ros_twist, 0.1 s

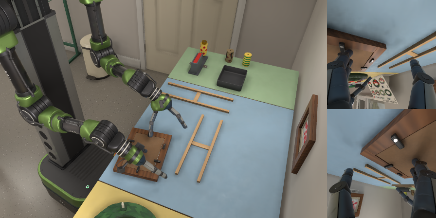R 608 -110 809, 33 50 -80, -92 37 -15, 126, tips 0 -75 146, 12 74 147, -12 74 147. L 564 66 814, 49 -34 -80, 73 66 17, 126, tips 0 75 145, 12 -71 148, -12 -74 147. Base. Camera 994 -627 1722, -39 60 -69, 84 54 0

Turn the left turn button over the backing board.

right_twist: {linear: {x: 0.000, y: 0.000, z: 0.000}, angular: {x: 0.00, y: 0.00, z: 0.00}}
right_gripper: {position: 0.126}
right_thumb: {thumb_x: 0.000, thumb_y: 0.000, thumb_z: 0.000}
right_index: {index_x: 0.000, index_y: 0.000, index_z: 0.000}
right_middle: {middle_x: 0.000, middle_y: 0.000, middle_z: 0.000}
left_twist: {linear: {x: 0.086, y: -0.016, z: 0.033}, angular: {x: 0.00, y: 0.00, z: 0.00}}
left_gripper: {position: 0.126}
left_thumb: {thumb_x: 0.000, thumb_y: 0.000, thumb_z: 0.000}
left_index: {index_x: 0.000, index_y: -0.013, index_z: -0.001}
left_middle: {middle_x: 0.000, middle_y: 0.000, middle_z: 0.000}
cmd_vel: {linear: {x: 0.000, y: 0.000}, angular: {z: 0.00}}
